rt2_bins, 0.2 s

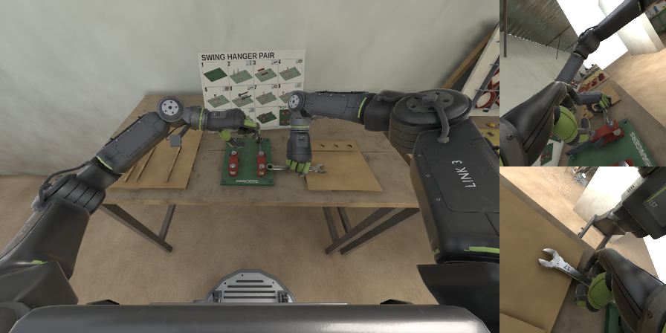R 475 -172 1, -3 1 -100, -100 1 3, 15, tips 17 26 106, 17 68 108, 6 43 74, -10 41 66, -21 39 60. L 472 -3 129, 0 -61 -79, 1 79 -61, 16, tips 17 -25 106, 17 -69 108, 6 -43 74, -10 -41 66, -21 -39 59. Base. Head 0 50. Camera 101 0 463, 64 0 -77, 0 -100 0

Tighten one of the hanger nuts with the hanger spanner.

0 128 128 124 128 128 128 215 128 128 128 128 128 128 128 128 128 128 128 128 128 128 128 128 128 128 128 128 128 213 128 128 128 128 128 128 128 128 128 128 128 128 128 128 128 128 128 128 128 128
